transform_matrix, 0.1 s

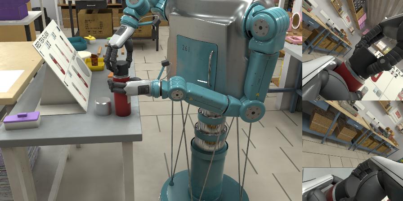R 423 -86 182, 0 1 -100, 99 11 0, 44, tips 16 16 124, 22 75 125, 4 76 125. L 424 -123 119, 17 -99 -2, -99 -17 -1, 19, tips 15 -32 123, 21 -72 123, 4 -59 124. Base. Camera 1007 736 537, -59 -68 -43, -75 66 0
right matrix: -0.114 0.993 0.001 0.423 0.993 0.114 0.008 -0.086 0.008 0.002 -1.000 0.182; gripper: 0.044; thumb: 0.016 0.016 0.124; index: 0.022 0.075 0.125; middle: 0.004 0.076 0.125
left matrix: -0.003 -0.985 0.171 0.424 -0.018 -0.171 -0.985 -0.123 1.000 -0.006 -0.017 0.119; gripper: 0.019; thumb: 0.015 -0.032 0.123; index: 0.021 -0.072 0.123; middle: 0.004 -0.059 0.124
base: 0.000 0.000 0.000

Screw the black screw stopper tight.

right matrix: 0.398 0.918 0.005 0.424 0.917 -0.398 0.006 -0.086 0.008 0.002 -1.000 0.182; gripper: 0.030; thumb: 0.018 0.049 0.115; index: 0.020 0.053 0.119; middle: 0.005 0.063 0.122
left matrix: -0.002 -0.985 0.172 0.424 -0.015 -0.172 -0.985 -0.120 1.000 -0.004 -0.015 0.118; gripper: 0.004; thumb: 0.016 -0.054 0.116; index: 0.021 -0.065 0.123; middle: 0.004 -0.050 0.120
